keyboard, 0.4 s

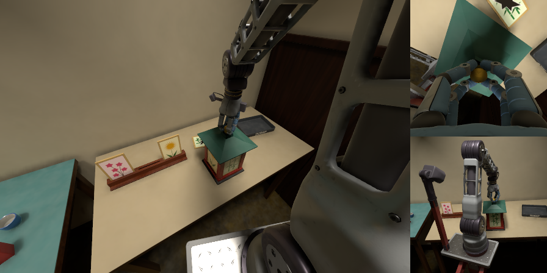R 95 372 441, 0 100 0, 51 0 86, 4, tips 19 -9 146, 18 11 146, -18 10 146, -18 -9 146. Base. Head -9 43. Camera 1402, 0 69 73, 100 0 0

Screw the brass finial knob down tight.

> f1 e48 x4
